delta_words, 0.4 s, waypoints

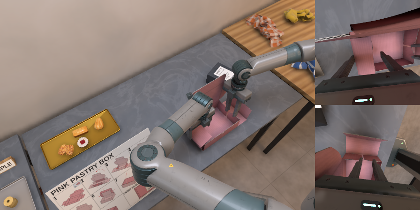R 351 983 616, 3 98 -18, 58 -17 -80, 38. L 175 979 511, 10 99 7, 81 -12 57, 100. Base. Camera 1057, -2 83 56, 100 2 0

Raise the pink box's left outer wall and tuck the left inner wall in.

R right 1 down 7 away 1 tipaway 0 open 1 L right 9 up 16 away 7 tipaway 11 tipright 16 close 1 B500500500
